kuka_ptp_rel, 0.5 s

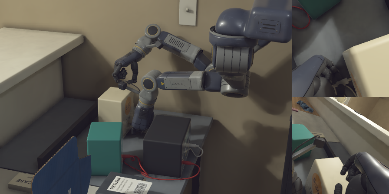R joints -1 46 -4 62 49 -84 -46, 597 -22 187, -6 30 -95, 51 83 23, 10, tips 18 29 107, 18 65 108, 6 44 74, -10 40 66, -22 39 60. L joints -69 54 89 71 -53 -65 115, 538 -9 32, 51 -53 -68, 23 -68 70, 1, tips 17 -34 107, 19 -55 108, 7 -45 62, -10 -43 56, -22 -42 51. Torso joints 624. Base. Camera -329 1319 831, 48 -78 -39, -85 -53 0

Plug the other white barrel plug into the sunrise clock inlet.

R: PTP_REL {A1 -0.01, A2 0.07, A3 0.00, A4 -0.15, A5 0.01, A6 0.04, A7 -0.04}
R: GRIP(10.6)
L: PTP_REL {A1 0.63, A2 0.15, A3 -0.28, A4 -0.55, A5 -0.16, A6 0.03, A7 0.00}
L: GRIP(0.0)
L: SET_thumb({thumb_x 0.0, thumb_y -3.5, thumb_z -2.4})
L: SET_index({index_x 0.8, index_y 2.6, index_z -2.1})
